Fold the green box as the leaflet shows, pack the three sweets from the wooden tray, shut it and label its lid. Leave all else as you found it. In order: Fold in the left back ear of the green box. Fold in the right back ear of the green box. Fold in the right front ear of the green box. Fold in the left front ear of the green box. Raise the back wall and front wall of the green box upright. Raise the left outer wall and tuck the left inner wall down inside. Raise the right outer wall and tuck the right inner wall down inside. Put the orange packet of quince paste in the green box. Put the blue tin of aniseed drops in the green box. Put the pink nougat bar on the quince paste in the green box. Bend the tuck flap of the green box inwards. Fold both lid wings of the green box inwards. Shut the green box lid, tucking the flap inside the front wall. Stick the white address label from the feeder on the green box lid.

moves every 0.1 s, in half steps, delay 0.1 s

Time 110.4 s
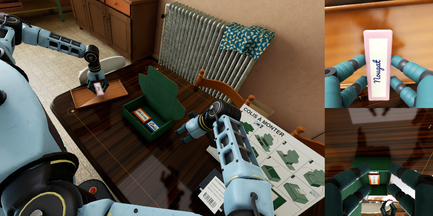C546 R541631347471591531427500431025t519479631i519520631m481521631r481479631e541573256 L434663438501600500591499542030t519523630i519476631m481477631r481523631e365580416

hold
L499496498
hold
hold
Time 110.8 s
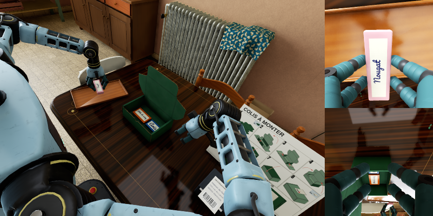C546 R541631347471591531427500431025t519479631i519520631m481521631r481479631e541573256 L433659438501600500591499542030t519523630i519476631m481477631r481523631e364580415

L542488488500488500500
L586478479501478502500
L623470470501470502500e611480536
L636466466501468502500
L639464463500466500500
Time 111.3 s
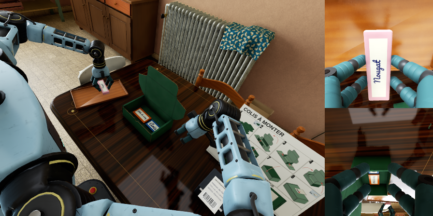C546 R541631347471591531427501431025t519479631i519520631m481521631r481479631e541573256 L443657436500600500587500549030t519523630i519476631m481477631r481523631e373579419

L638464459502468499500
L633470448502472499500
L627478435502480499500
L620488419499488498500
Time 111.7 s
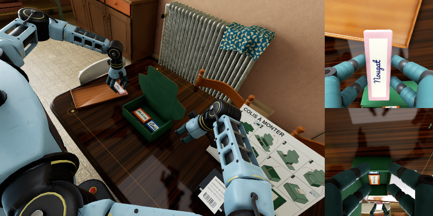C546 R541631347471591531427500431025t519479631i519520631m481521631r481479631e541573255 L465652431499600500577501564030t519523630i519476631m481477631r481523631e392576422

L614494406499494498500e611496482
L608498399
L603502397
L593520406
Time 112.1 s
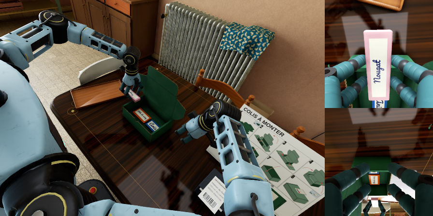C546 R541631347471591531427500431025t519479631i519520631m481521631r481479631e541573255 L484651417499600500573501568030t519523630i519476631m481477631r481523631e411575420

L578544419
L551576445
L526598469
L507596489
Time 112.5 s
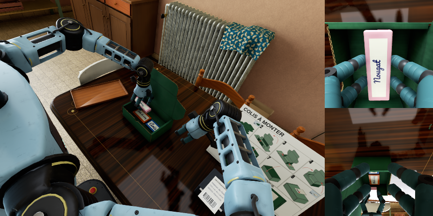C546 R541631347471591531427501431025t519479631i519520631m481521631r481479631e541573255 L498656404499600500573501568030t519523630i519476631m481477631r481523631e426579415

L498578499
L496548501
hold
hold
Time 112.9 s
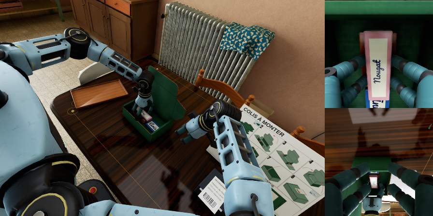C546 R541631347471591531427500431025t519479631i519520631m481521631r481479631e541573255 L500669402499600500573501568030t519523630i519476631m481477631r481523631e429586412

hold
hold
R495486512512498507500 Lt500494499i500508498m500509498r500491498
R493472525525496514500 L496500501t500498499i500503499m500503499r500497499
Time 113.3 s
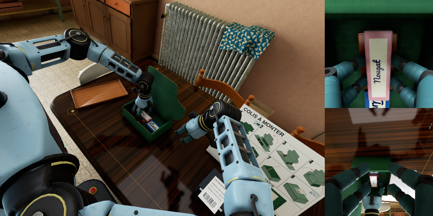C546 R541631347471591531427501431025t519479631i519520631m481521631r481479631e541573255 L500670402500600500573500568030t519523630i519476631m481477631r481523630e429586412

R490460536537494518500 Lt500501500i500499500m500499500r500501500
R489456541542494521500e500514492 L496492499t500503500i500497500m500497500r500503500
R489454541544494522500 L493458496t500505500i500495500m500495500r500505500
R489454541544494522500 L488420493t500508500i500494500m500493500r500507500
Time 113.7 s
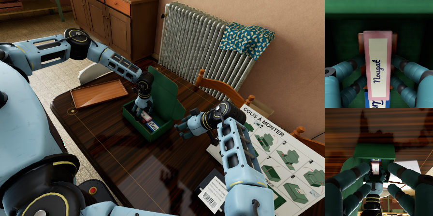C546 R540626352463582544429505430025t519479631i519520631m481521631r481479631e541575254 L500670402500600500573501568034t519524631i519474631m481475631r481525631e429586412

R489454541544496522500 L479390494502502499500t500506500i500496500m500495500r500505500
R487454541544496522500 L468380499502508499500
R487454541546496522500 L449394517502522501500
R488456543545494520500 L431414535503534503500
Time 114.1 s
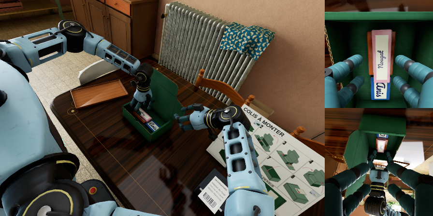C546 R538620358453567558430512429025t519479631i519520631m481521631r481479631e541578253 L498659402500600500574500568046t519531631i519469631m481469631r481530630e425578415

R488456545544494521500 L417436550503544503500
R490456551544494521500 L410450556503548503500
R493456562542496521500 L409458560503550503500
R499460575539496520500 L409460560506550505500e406478515
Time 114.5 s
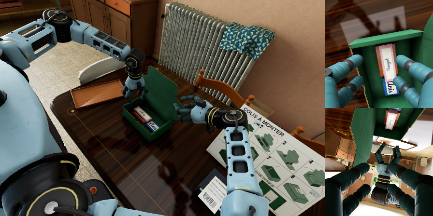C546 R536611367443543571431521431025t519479631i519520631m481521631r481479631e541583256 L486644408500600503586499551047t519532630i519469631m481469631r481531630e412572420

R503470589529498514500 L409460560506550505500
R505484596 L409460560506550505500
R495496589 L407460561506552505500
R479506577 L413464557505548503500
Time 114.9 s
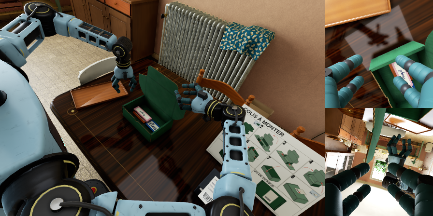C546 R537606380439525575430527434025t519479631i519521631m481521631r481479631e541589267 L472638417500600506597499526047t519532630i519469631m481469631r481531630e397569422

R465512565 L435474540503536503500
R461514553 L463484521
R471512536
hold
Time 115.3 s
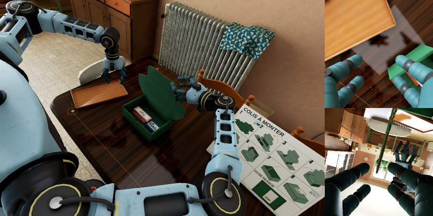C546 R534607390439524575430527434025t519479631i519521631m481521631r481479631e540590278 L462634425500600508600499506047t519532630i519469631m481469631r481531630e385570421

L499498498
R496498499
hold
hold
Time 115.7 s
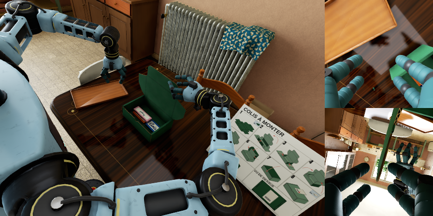C546 R531608394439524576429527435025t519479631i519521631m481521631r481479631e540591279 L461633425499600508600500504047t519532630i519469631m481469631r481531630e385570421

hold
hold
R499500496502500499500t500504500i500495500m500495500r500504500 L498496499501516498500t500489500i500510500m500510500r500490500
R497500497 L498494499503532497500t500494500i500509499m500509499r500491499
R495500497503500497500t500504500i500495500m500495500r500504500 L498492499505544496500t500497500i500503500m500503500r500497500
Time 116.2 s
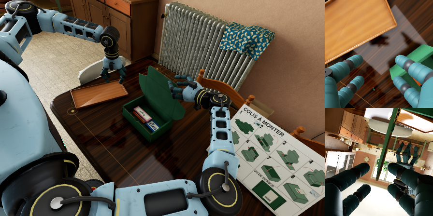C546 R531608394439524576429527435023t519480631i519520631m481520631r481480631e540591279 L461633425500600508600500502042t519529631i519471631m481471631r481529631e384570421

R495498497t500504500i500495500m500495500r500504500 L498492499505550496500t500496501i500504501m500504501r500496501
R495498497503498497500t500504500i500495500m500495500r500504500 L498492499505552494500t500491498i500512497m500512497r500488497
R494498495505498496500t500504500i500495500m500495500r500504500e499498498 L498492499503552495500t500497500i500503500m500503500r500497500
R486502487511500488500t500504500i500495500m500495500r500504500e504498484 L498492499505552494500t500492497i500512496m500513496r500488496
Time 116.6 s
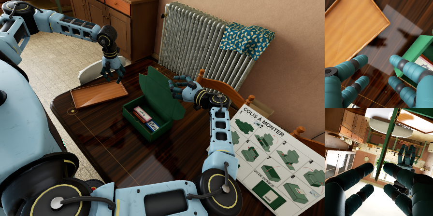C546 R531608394439523576430529435011t519486631i519513631m481514631r481485631e540591279 L461632425504599510597498477026t519521631i519479631m481479631r481521630e382570421

R479504479517500480500t500504500i500495500m500495500r500504500e504506472 L498492499505552496500t500502501i500497501m500497501r500504501
R473508472525500472500t500504500i500495500m500495500r500504500e503518460 L497492497505552496500r500504502
R470512469532500466500t500505500i500495500m500495500r500504500e501522454 L497492497505552496500i500494502
R468518470535500463500t500499500i500499500m500496500r500504500 L497492497505552494500
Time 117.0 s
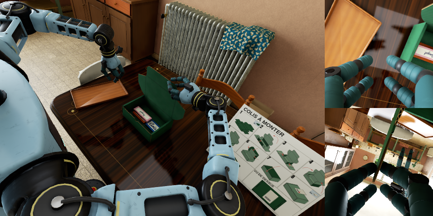C546 R529609392441523577432538437002t519490631i519508631m481509631r481489631e540591275 L460631426509599510588497453018t519518630i519484629m481484629r481516629e379571420

R471524471537500462500r500504501 L499492498505552494500
R471530473536500460500t500500499i500501499r500504500 L500492500505550494500
R474534474536500460500t500513495i500485493m500486493r500513494 L498492501505550496500
R477536478536500460500t500522489i500472483m500472482r500526483 L498492499505552496500
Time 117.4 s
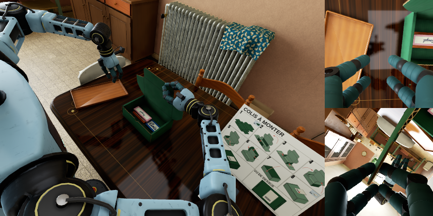C546 R524612388446519582444564448004t519488632i519508631m481506632r481493632e540596267 L460630426515598510569497428025t519521631i519480631m481480630r481520631e376572419

R479540479535500463500t500528484i500465474m500464472r500534474 L498492499503552497500
R485546484535500463500i500467475r500533474 L499492498503552495500e486498496
R490554488534500461500i500469477m500466473r500532475 L501494502503552495500
R498562494534500461500i500468475 L503494503505552494500
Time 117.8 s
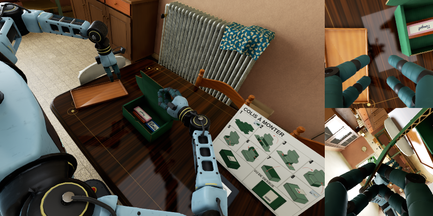C546 R520616384449513585460584463000t519489631i519502629m481504631r481495630e538603262 L460629425519598507546497411025t519521631i519479631m481479631r481520631e373572419

R504564499532500461500 L503494503505552496500
R507562502533500463500 L503492503505552496500
R507560502530500466500i500473477 L501494502505548496500
R505548503520500477500 L501496502503536497500
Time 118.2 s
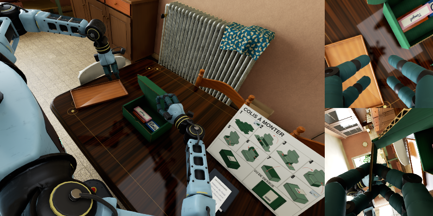C546 R519623384451506587481597482000t519485632i519497628m481505631r481496630e533612261 L460628425523597503519499402025t519521631i519479631m481479631r481520631e371572418

hold
R502518501
Rt501531483i500472476 L499498498
hold
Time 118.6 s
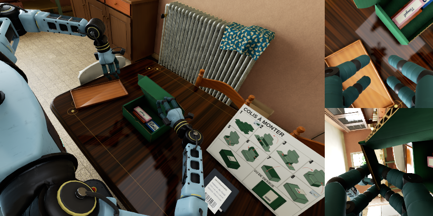C546 R520628384451502587492599492000t517486632i519499628m481505631r481496630e530617262 L460627426525597501503500400025t519521631i519479631m481479631r481520631e371573418

hold
R499490498487500512500t501523489i500477483m500472482r500525484 L507498502500504500500
R497472497476500526500t500508497i500492495m500490495r500509495 L512498507500508500500
R499456498466500535500t500499500i500501500m500501500r500499500 L517498509499510498500
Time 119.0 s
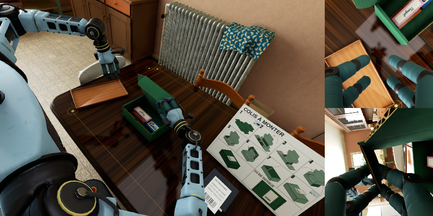C546 R520628384451502587491599492000t517486632i519499628m481505631r481496630e530617262 L460627426525597501503500400025t519521631i519479631m481479631r481520631e371573418

R500450500464500540500t500497500i500503500m500503500r500497500 L517496509499512498500
R505448503464500540500t500495500i500504500m500506500r500495500 L517496509499512498500
R509448503463500538500t501489499i500519501m500515500r500486500 L517496509499514498500
R519452492468498534500t501492499r500485500 L518496511499514498500
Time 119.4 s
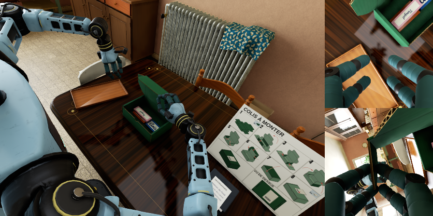C546 R520621384450509586472592474004t517482632i519502629m481508631r481491630e535609261 L463627427525597499497500400025t519521631i519479631m481479631r481520631e373572419

R529458477472498527500t501497499i500514501r500490500 L517496509501514498500
R541468455483494513500t501503500i500506501r500496501 L517496509501512498500
R550478437493490498500i500503501 L519496509501512498500
R548488442501482481500 L519496509499512498500
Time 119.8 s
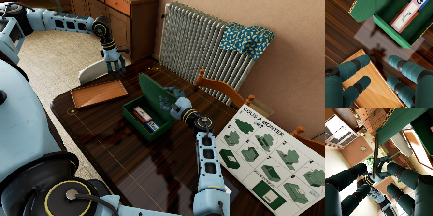C546 R523615383448514584459582461027t518476631i519519630m481520631r481479630e538601260 L466626429526596497490500401025t519521631i519479631m481479631r481520631e376572419

R541498461506476469500 L520496511499512498500
R531504478506470463500 L518498511499514498500
R526506490507468460500e510480541 L518498511501514498500
R525506493507468458500e509480545 L518498511501514498500e524492503
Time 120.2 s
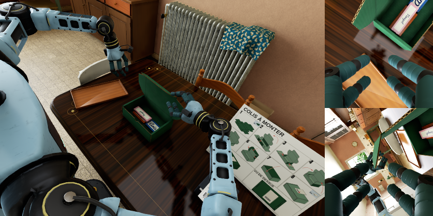C546 R531614374441521578474587457026t519479631i519521631m481521631r481478631e539599259 L470626431527596495482499402025t519521631i519479631m481479631r481520631e379572420

R523506493507468458500 L517496509501512498500
R524506491507468458500 L517496509499512498500
R522506491507468458500 L517496509500512500500
R523504493507468458500 L520496511499512498500
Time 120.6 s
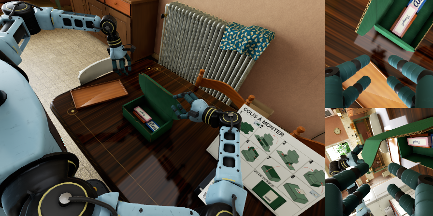C546 R535615373434532568501591459026t519479631i519521631m481521631r481478631e540596266 L473626433527596493475500403025t519521631i519479631m481479631r481520631e382571421

R523506493507468458500 L518496511499512498500
R523506493507468460500 L518496511501514498500
R523506493507468460500 L517496509501514498500
R522506491507468458500 L517496509501514498500
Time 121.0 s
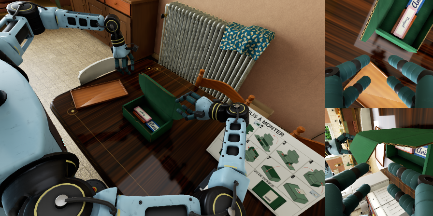C546 R539617372431545557529589465026t519479631i519521631m481521631r481478631e540593272 L476625435527596491468500405025t519521631i519479631m481479631r481520631e386570421

R522506491507468458500 L519496509499512498500
R521504494507468458500 L520496511499512498500
R519506494507468458500 L520498511499512498500
R517506495507468458500 L517498509500512500500
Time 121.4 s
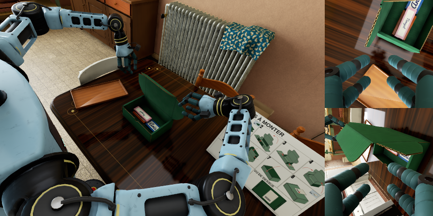C546 R542618371433556549550583474026t519479631i519521631m481521631r481478631e540589278 L478625437527596489463500407025t519521631i519479631m481479631r481520631e390570422

R513504496507468458500 L517498509502512499500
R510506499507468458500 L517498509501512498500
R507506502507470458500 L519498509501514498500
R505506503507468458500 L519502509499512498500
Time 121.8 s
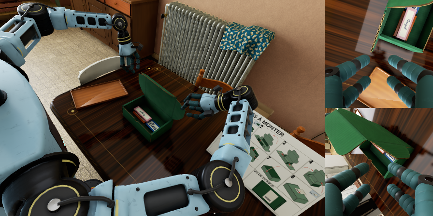C546 R545619371439569540571570488026t519479631i519521631m481521631r481478631e540586283 L482625439527595487456500410025t519521631i519479631m481479631r481520631e394571422

R505504503507468458500 L519506507499510498500
R503506503507468458500 L515512502499508498500
R503506503507468458500 L510514499
R501506502507468460500 L508516498
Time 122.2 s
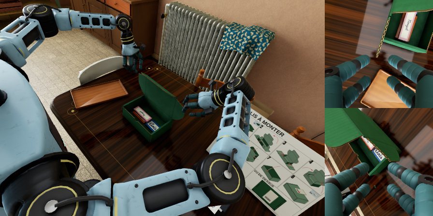C546 R547621371451581532587550506026t519479631i519521631m481521631r481478631e539583285 L485626440527595485450500413025t519521631i519479631m481479631r481520631e398571422

R502506501507468460500 L505516496
R503506503507468460500 L505518494
R503506503507468458500 L503516495
R503506503507470458500 L503516495
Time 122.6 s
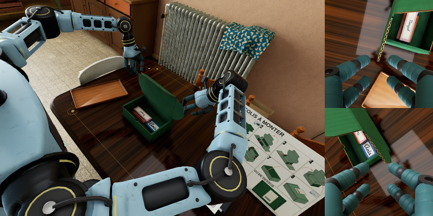C546 R548622372465589528593529524026t519479631i519521631m481521631r481478631e539581285 L486628440527595484449500414025t519521631i519479631m481479631r481520631e399573422

R501510504507470460500 L503516495
R500522506506472465500 L505516494
R497538509506478471500 L505516494
R493554512503486482500e497512511 L505516494
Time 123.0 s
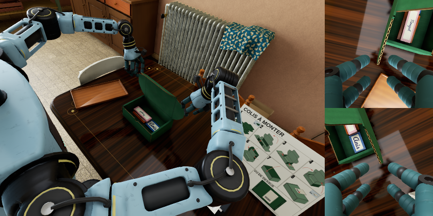C546 R549624373479594527592510538026t519479631i519521631m481521631r481478631e540580284 L487631440527595484449500414025t519521631i519479631m481479631r481520631e400574422

R490560515503492491500 L503516495
R491546511
L499506498
hold
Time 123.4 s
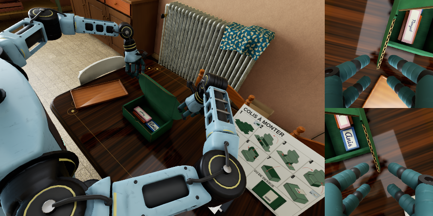C546 R548632375486595527589500546026t519479631i519521631m481521631r481478631e539582285 L488634439527595484449500414025t519521631i519479631m481479631r481520631e401574422

hold
R499500498
hold
Rt500506500i500495500m500496500r500506500 Lt500495500i500504500m500504500r500495500
R498498499500502500500 L499498496502500499500
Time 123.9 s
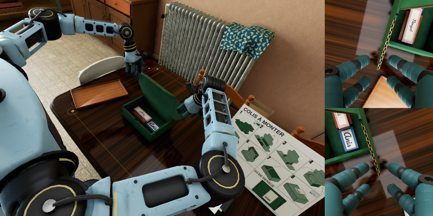C546 R548634376486595528589500546026t519479631i519521631m481521631r481478631e539583285 L488634439527595484449500414025t519521631i519479631m481479631r481520631e401574422

R497498497501504498500t500506500i500495500m500496500r500506500 L497498497502498499500t500495500i500504500r500495500
R495498497t500506500i500495500m500496500r500506500 Lt500495500i500504500m500504500r500495500
R494498495501504498500t500506500i500495500m500496500r500506500 L496498495501496498500t500495500i500504500r500495500
R494500495502504499500t500506500i500495500m500496501r500506500 L496500495t500495500i500504500m500504501r500495500
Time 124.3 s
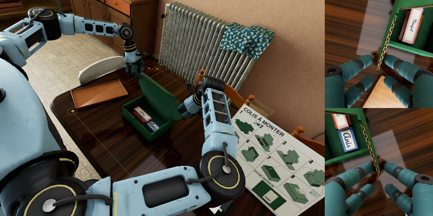C546 R547634376487595528589499545014t519485631i519516631m481517631r481484631e539583285 L488634439527595485450501414016t519516631i519483631m481483630r481516631e400574422

R494500495502508499500t500506500i500495500m500496501r500506500 L494500495501494498500t500495500i500504500m500504501r500495500
R486500489502518499500t500506500i500495500m500495500r500506500 L488500489502482499500t500495500i500504500m500504500r500495500
R477500486500532500500i500495500m500494500r500505500 L483498478502468499500t500495500i500504500m500505500r500495500
R467498480500544500500t500501499i500500499m500494499 L480498468500456500500t500496500i500504500m500505500r500495500
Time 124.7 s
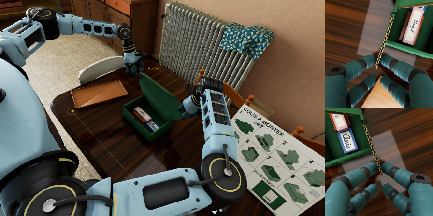C546 R547634375489595530591498541001t519493632i519511632m481511632r481492632e540583283 L487634439529595487453502412004t519508631i519488631m481488631r481509631e398574422

R461500480498548501500t500500499m500494500 L479498463500452500500t500501500i500499500m500505500
R458500483498550501500t500512495i500483492m500486493r500515492 L481500458501450502500t500499500i500502500r500499500
R455500488498550501500t500520489i500468482m500474483r500528481 L485500455501450502500t500490495i500516493m500514493r500486492
R454498493498550501500t500526484i500460472m500466473r500536471 L488500453499450502500t500480489i500530483m500527483r500473482
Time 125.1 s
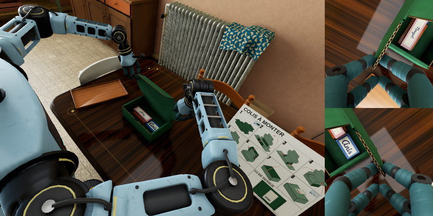C546 R541634373496595531598498517001t518495631i519512631m481507631r481495632e541582279 L484634434531595495476503403003t518507631i519487632m481492632r481506632e392572422

R453498497500552500500t501524484m500467474r500535472 L494498452498450501500t500476484i500538472m500534473r500465472
R453496503500550500500t501523485 L500498452498450501500t501479486m500533474r500466473
R452498508501550502500t501522486m500468475 L505498453498448501500t501480487i500538473m500533475r500466474e516486499
R455498511499550502500 L509498452498448501500e525484499
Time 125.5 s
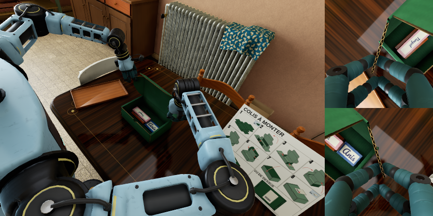C546 R535634372505595530599498489000t519498630i519510631m481505630r481496631e541581279 L483634428530595503504502400000t518502629i519489631m481495630r481504630e390571422

R456500515499550502500 L513498452498450501500
R458500519499550502500 L518500455498450501500
R459500523499550502500 L521500458498450501500
R462500528499550502500 L525500459498450501500
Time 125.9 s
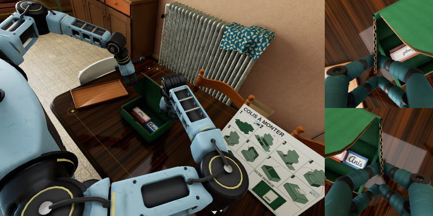C546 R528634374512596527593499463000t520498630i519510631m481505630r481496631e540580284 L484634421528595511531502405000t519502629i519490631m481495630r481504630e394569422

R467502529500548500500 L527500463498452501500
R470508517507536494500 L515508466504464493500
R469516501514522485500 L499516469513478486500
R468528484523510479500 L484526467520490477500
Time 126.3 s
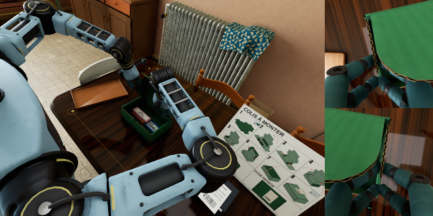C546 R524634377518596523581499442000t520498630i519510631m481505630r481496631e537580292 L487634416524596516553501415000t520502629i519490631m481495630r481504630e401568421

R467536474528506473500 L474536468525496472500
R469542472529504471500 L470542469528498469500
R471546471530502468500 L471548471530498466500e473530506
R475550472530502468500 L472550475530498466500
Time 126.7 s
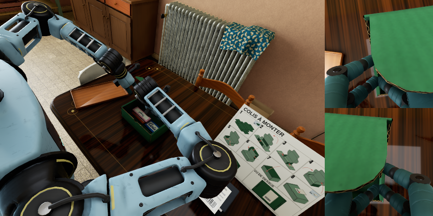C546 R519639375533588534576497435000t520497630i519510631m481505630r481496631e538582290 L484639411536588531560504420000t520502629i519490631m481495630r481504630e397570422

R479550473530502468500 L473552479528498467500t498480488i501536474
R482548476528502473500 L478550483524498470500
R486540481524502476500t498522486i501462473 L488546472517500474500i501536474
R489532484520502482500i501462473 L487536485515500479500i501536474e589422484
